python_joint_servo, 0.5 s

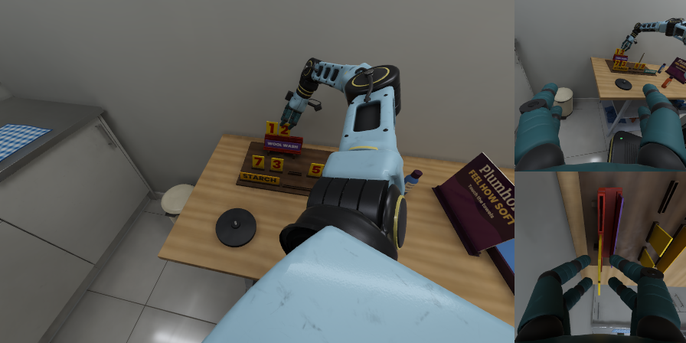R joints -30 102 3 48 -44 69 17, 403 -695 992, 32 12 -94, -44 90 -3, 24, tips 19 -20 131, 19 20 131, -19 20 131, -19 -20 131. L joints 10 54 10 100 -53 83 -143, 455 261 1114, 19 -95 -26, -95 -24 18, 112, tips 19 66 131, 19 -66 131, -19 -66 131, -19 66 131. Torso joints 727. Base. Head -54 47. Camera 100 -66 1426, 40 -55 -73, -81 -59 0
right.servo_j([-0.521, 1.782, 0.053, 0.832, -0.773, 1.211, 0.289])
right.gripper.move(0.024)
right.move_thumb(0.019, -0.020, 0.131)
right.move_index(0.019, 0.020, 0.131)
right.move_middle(-0.019, 0.020, 0.131)
right.move_ring(-0.019, -0.020, 0.131)
left.servo_j([0.168, 0.950, 0.167, 1.747, -0.932, 1.451, -2.492])
left.gripper.move(0.112)
left.move_thumb(0.019, 0.066, 0.131)
left.move_index(0.019, -0.066, 0.131)
left.move_middle(-0.019, -0.066, 0.131)
left.move_ring(-0.019, 0.066, 0.131)
torso.move(0.727)
base.move(0.000, 0.000, 0.000)
head.move(-0.942, 0.822)

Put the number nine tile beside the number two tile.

right.servo_j([0.271, 1.958, -0.902, 1.176, -0.631, 1.093, 0.245])
right.gripper.move(0.031)
right.move_thumb(0.019, -0.023, 0.131)
right.move_index(0.019, 0.024, 0.131)
right.move_middle(-0.019, 0.023, 0.131)
right.move_ring(-0.019, -0.023, 0.131)
left.servo_j([0.166, 0.949, 0.168, 1.747, -0.933, 1.451, -2.494])
head.move(-0.940, 0.822)
